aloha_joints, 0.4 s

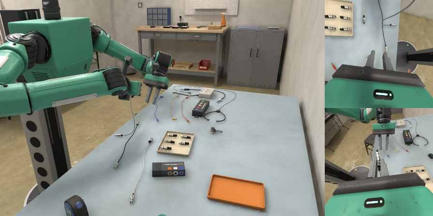R joints 69 66 -75 116 -47 51 -63, 491 -161 1008, -5 88 -47, 100 5 -2, 10. L joints 52 28 -55 107 -97 83 -32, 507 3 908, -14 -56 -81, -99 16 6, 24. Torso joints 610. Camera 870 -1070 1349, -25 89 -39, 96 27 -2
[0.900, 0.489, -0.963, 1.871, -1.696, 1.453, -0.560, 0.22, 1.205, 1.155, -1.303, 2.027, -0.818, 0.893, -1.098, 0.09, 0.610]

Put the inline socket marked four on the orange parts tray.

[1.031, 0.359, -1.061, 1.818, -1.652, 1.666, -0.291, 0.22, 1.160, 1.254, -1.157, 1.904, -0.423, 1.131, -1.386, 0.00, 0.611]
